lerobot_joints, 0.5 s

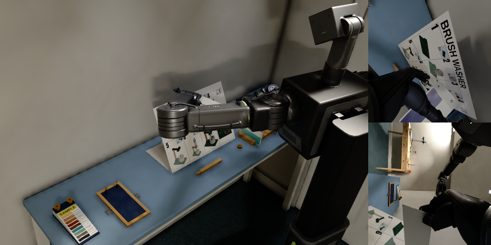R joints 40 36 -67 112 -63 26 63, 407 85 280, 47 75 -47, -61 65 45, 0, tips 13 33 104, 19 44 104, 4 42 105, -9 36 47, -19 35 42. L joints 83 77 -104 122 -104 30 -13, 491 216 283, 57 -80 -19, -4 -26 97, 81, tips 13 11 103, 20 -89 104, 5 -90 105, -8 -34 56, -18 -32 50. Torso joints 861. Base. Camera -639 964 1157, 69 -43 -58, -48 -88 8
{"right_j1.pos": 39.9, "right_j2.pos": 35.8, "right_j3.pos": -66.7, "right_j4.pos": 111.5, "right_j5.pos": -63.1, "right_j6.pos": 26.3, "right_j7.pos": 62.7, "right_grip.pos": 0, "right_thumb_x.pos": 13.0, "right_thumb_y.pos": 32.7, "right_thumb_z.pos": 104.0, "right_index_x.pos": 19.1, "right_index_y.pos": 44.3, "right_index_z.pos": 104.4, "right_middle_x.pos": 4.5, "right_middle_y.pos": 42.4, "right_middle_z.pos": 105.3, "right_ring_x.pos": -8.8, "right_ring_y.pos": 35.9, "right_ring_z.pos": 46.8, "right_little_x.pos": -18.6, "right_little_y.pos": 35.0, "right_little_z.pos": 42.4, "left_j1.pos": 83.0, "left_j2.pos": 77.3, "left_j3.pos": -104.5, "left_j4.pos": 121.6, "left_j5.pos": -104.3, "left_j6.pos": 30.0, "left_j7.pos": -13.3, "left_grip.pos": 100, "left_thumb_x.pos": 12.7, "left_thumb_y.pos": 10.6, "left_thumb_z.pos": 103.2, "left_index_x.pos": 19.7, "left_index_y.pos": -89.1, "left_index_z.pos": 104.2, "left_middle_x.pos": 5.5, "left_middle_y.pos": -89.5, "left_middle_z.pos": 105.2, "left_ring_x.pos": -8.4, "left_ring_y.pos": -33.5, "left_ring_z.pos": 55.8, "left_little_x.pos": -18.3, "left_little_y.pos": -32.4, "left_little_z.pos": 50.3, "t1.pos": 861.0, "forward.pos": 0.0, "left.pos": 0.0, "turn_left.pos": 0.0}

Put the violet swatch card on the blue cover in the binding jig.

{"right_j1.pos": 40.2, "right_j2.pos": 35.0, "right_j3.pos": -67.2, "right_j4.pos": 111.1, "right_j5.pos": -63.5, "right_j6.pos": 25.8, "right_j7.pos": 63.0, "right_grip.pos": 0, "right_thumb_x.pos": 14.0, "right_thumb_y.pos": 42.2, "right_thumb_z.pos": 100.3, "right_index_x.pos": 19.0, "right_index_y.pos": 40.8, "right_index_z.pos": 103.3, "right_middle_x.pos": 4.6, "right_middle_y.pos": 36.4, "right_middle_z.pos": 102.2, "right_ring_x.pos": -9.2, "right_ring_y.pos": 36.3, "right_ring_z.pos": 46.8, "right_little_x.pos": -18.3, "right_little_y.pos": 35.0, "right_little_z.pos": 42.4, "left_j1.pos": 82.9, "left_j2.pos": 77.3, "left_j3.pos": -104.5, "left_j4.pos": 121.6, "left_j5.pos": -104.3, "left_j6.pos": 29.9, "left_j7.pos": -13.4, "left_grip.pos": 100, "left_thumb_x.pos": 12.6, "left_thumb_y.pos": 10.4, "left_thumb_z.pos": 103.3, "left_index_x.pos": 19.2, "left_index_y.pos": -89.1, "left_index_z.pos": 104.2, "left_middle_x.pos": 5.5, "left_middle_y.pos": -89.5, "left_middle_z.pos": 105.3, "left_ring_x.pos": -8.5, "left_ring_y.pos": -33.6, "left_ring_z.pos": 56.0, "left_little_x.pos": -18.2, "left_little_y.pos": -32.4, "left_little_z.pos": 50.2, "t1.pos": 861.0, "forward.pos": 0.0, "left.pos": 0.0, "turn_left.pos": 0.0}
